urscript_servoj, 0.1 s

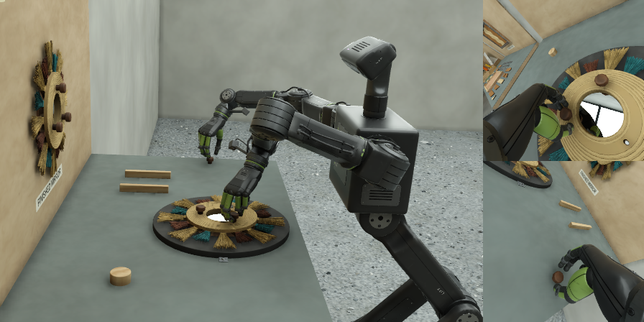R joints 89 75 -98 48 132 -74 -79, 458 -586 883, 0 0 -100, 70 71 0, 34, tips 14 22 124, 24 71 125, 7 71 125, -10 41 66, -21 39 59. L joints 113 8 -115 115 85 -93 151, 400 51 904, 0 0 -100, -66 -75 0, 34, tips 15 -22 124, 23 -71 125, 6 -71 125, -10 -40 66, -21 -39 59. Torso joints 358. Base. Camera 508 1628 1580, -7 -95 -31, -100 6 6
servoj([1.5547, 1.3030, -1.7036, 0.8420, 2.3014, -1.2903, -1.3867]) # right
rq_move(165) # right
set_thumb([0.014, 0.022, 0.124]) # right
set_index([0.024, 0.071, 0.125]) # right
set_middle([0.007, 0.071, 0.125]) # right
set_ring([-0.010, 0.041, 0.066]) # right
set_little([-0.021, 0.039, 0.059]) # right
servoj([1.9798, 0.1418, -2.0106, 2.0006, 1.4783, -1.6284, 2.6295]) # left
rq_move(165) # left
set_thumb([0.015, -0.022, 0.124]) # left
set_index([0.023, -0.071, 0.125]) # left
set_middle([0.006, -0.071, 0.125]) # left
set_ring([-0.010, -0.040, 0.066]) # left
set_little([-0.021, -0.039, 0.059]) # left
set_torso([0.358])
set_base([0.000, 0.000, 0.0000])

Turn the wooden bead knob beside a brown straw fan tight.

rq_move(166) # right
set_little([-0.022, 0.039, 0.059]) # right
servoj([1.9891, 0.1602, -2.0156, 2.0410, 1.4282, -1.6021, 2.5772]) # left
rq_move(223) # left
set_thumb([0.015, -0.034, 0.124]) # left
set_index([0.023, -0.060, 0.125]) # left
set_middle([0.006, -0.059, 0.125]) # left
set_base([0.000, 0.000, -0.0002])
